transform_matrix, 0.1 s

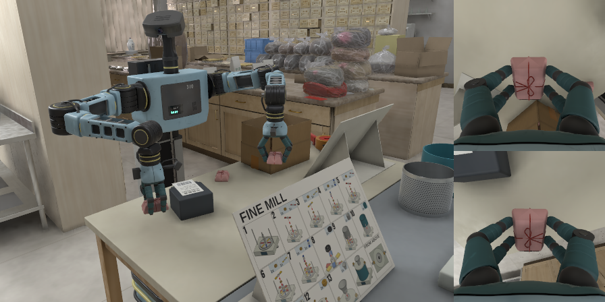R 462 -367 899, 1 0 -100, 94 -35 1, 48, tips 19 -31 131, 19 33 131, -19 32 131, -19 -32 131. L 555 73 956, 1 0 -100, -81 -58 -1, 48, tips 19 31 130, 19 -33 131, -19 -32 131, -19 32 131. Base. Camera 1337 -851 1396, -71 63 -33, 67 74 -3
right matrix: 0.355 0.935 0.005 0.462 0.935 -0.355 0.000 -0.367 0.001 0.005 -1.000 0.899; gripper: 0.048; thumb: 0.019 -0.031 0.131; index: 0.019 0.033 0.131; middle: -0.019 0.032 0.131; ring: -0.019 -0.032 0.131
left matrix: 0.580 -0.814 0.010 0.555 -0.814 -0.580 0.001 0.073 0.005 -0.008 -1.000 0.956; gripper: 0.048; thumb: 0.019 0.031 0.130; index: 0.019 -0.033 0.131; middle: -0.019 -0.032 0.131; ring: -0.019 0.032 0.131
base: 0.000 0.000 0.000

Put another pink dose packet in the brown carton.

right matrix: 0.679 0.734 0.004 0.462 0.734 -0.679 -0.001 -0.368 0.001 0.004 -1.000 0.924; gripper: 0.033; thumb: 0.019 -0.024 0.129; index: 0.019 0.020 0.128; middle: -0.019 0.020 0.128; ring: -0.019 -0.020 0.128
left matrix: 0.725 -0.689 -0.004 0.555 -0.689 -0.725 0.006 0.092 -0.006 -0.002 -1.000 1.025; gripper: 0.033; thumb: 0.019 0.023 0.129; index: 0.019 -0.020 0.128; middle: -0.019 -0.020 0.128; ring: -0.019 0.019 0.128
